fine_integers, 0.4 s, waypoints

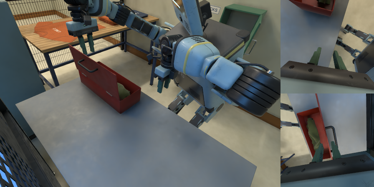R 590 -171 290, -4 12 -99, 96 28 -1, 26. L 338 73 166, 0 -1 -100, -96 -27 0, 40. Base. Camera 739 483 610, -42 -62 -66, -86 51 7
59047,-17076,29039,-18208,-24227,-1113,2580,33807,7316,16628,24973,-18926,44,4008,0,0,0

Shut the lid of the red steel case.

62123,-15747,28271,-18843,-25060,-25,2592,31476,9992,16238,25023,-18962,-115,4008,-6,-4,-4
